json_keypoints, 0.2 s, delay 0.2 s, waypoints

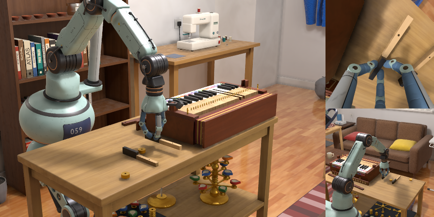R 522 -18 49, 0 0 -100, 4 -100 0, 15, tips 0 -13 147, 13 10 147, -13 10 146. Base. Camera 1543 -1056 602, -66 69 -30, 73 69 -1
{"arm": {"points": [522.5, -17.9, 168.9, 521.4, -0.5, 48.9, 523.0, -35.1, 48.9], "thumb": [0.0, -13.1, 147.2], "index": [13.2, 9.7, 146.7], "middle": [-13.1, 9.8, 146.2]}, "base": [0.0, 0.0, 0.000]}

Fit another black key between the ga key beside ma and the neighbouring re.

{"arm": {"points": [522.4, -14.8, 220.8, 521.5, -4.8, 100.9, 522.6, -24.8, 100.8], "thumb": [0.0, 4.7, 137.2], "index": [6.7, -2.9, 141.0], "middle": [-7.1, -1.7, 141.4]}}
